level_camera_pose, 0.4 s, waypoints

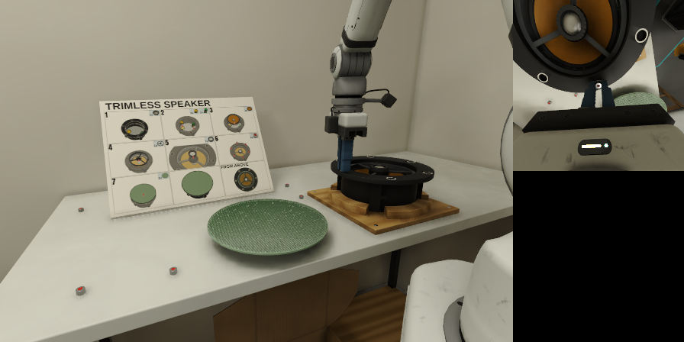R 199 165 620, 0 100 -1, 5 -1 -100, 10. Camera 276, -1 27 96, 100 2 0
R550541405500600499505499400010

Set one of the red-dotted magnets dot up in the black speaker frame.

R550542405500600499505499400029
